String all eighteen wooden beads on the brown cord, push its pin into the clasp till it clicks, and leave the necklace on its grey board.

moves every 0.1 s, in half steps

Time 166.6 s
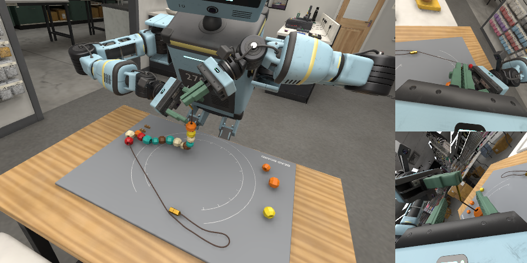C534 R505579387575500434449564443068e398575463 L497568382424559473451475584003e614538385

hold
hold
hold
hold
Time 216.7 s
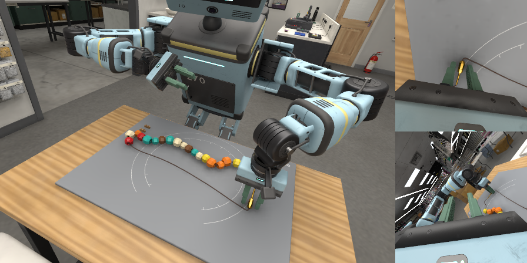C534 R500563399575500433449565443031e391561473 L548620343500600500408500540026e613553381

hold
L500496500
L501476502
L501450504
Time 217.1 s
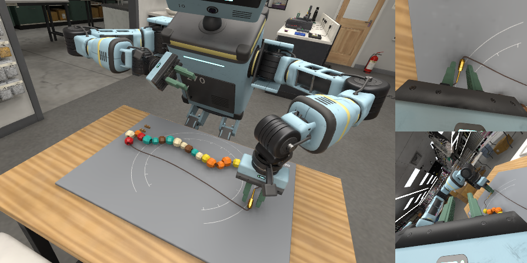C534 R500563399575500433449565443031e391561473 L548616344500600500408500540026e614552382

L503426509
L506412515e513462512
L509406520
L510410522
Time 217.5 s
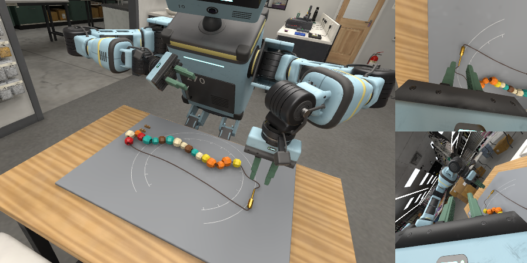C534 R500563399575500433449565443031e391561472 L549597347500600500409500540026e617545384

L509428518
L506450515
L503472509
hold
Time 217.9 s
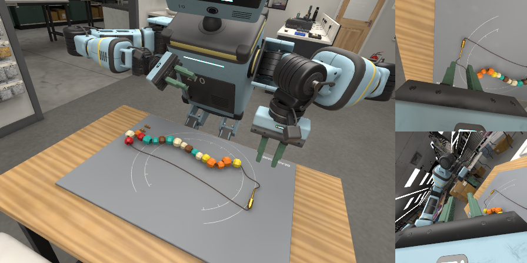C534 R500563399575500433449565443031e391561472 L551587350500600500409500540026e618542386

L500498500
hold
L500500500
hold
